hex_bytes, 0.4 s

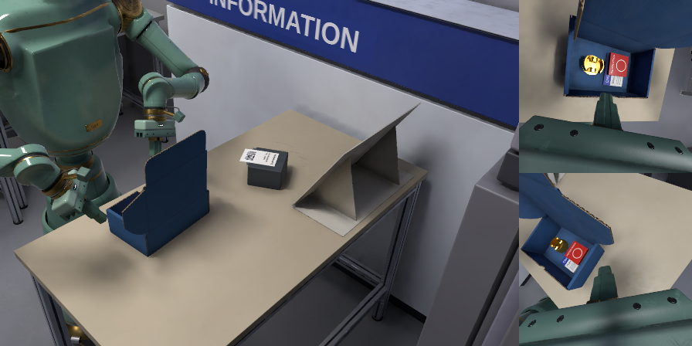R -357 795 907, 55 82 14, 11 9 -99, 0. L -272 811 1173, 1 88 -47, -65 -35 -67, 0. Base. Camera 961, 2 58 81, 100 -3 0

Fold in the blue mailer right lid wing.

A6CA8E8AC80285D666FFF72E7A591575F715691FFF800800800
